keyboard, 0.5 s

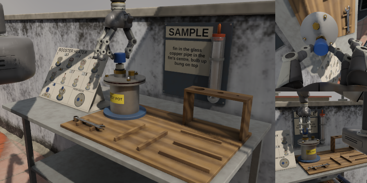R -77 116 1053, 1 100 -1, -86 0 -50, 44, tips 0 -35 176, 30 94 176, 0 32 178, -30 95 176. Base. Camera 385, 0 26 97, 100 0 0

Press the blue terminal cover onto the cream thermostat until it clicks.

> f26 x15
